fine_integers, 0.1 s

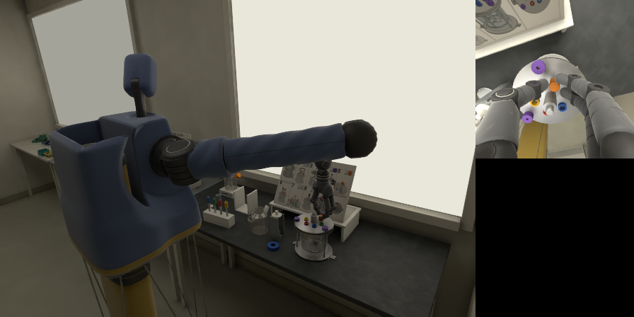R 706 -391 198, 0 -1 -100, -23 -97 1, 15, tips 0 -23 176, 15 9 175, -15 21 178. Base. Camera -448 -1109 954, 63 71 -33, 73 -68 -6
70576,-39097,19754,31152,-3607,25,1506,0,-2262,17637,1517,906,17547,-1517,2081,17768,0,0,0

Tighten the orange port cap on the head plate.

70612,-38789,19591,31214,3193,37,1774,0,-2222,17624,1517,1875,17752,-1517,2015,17769,-1,3,3
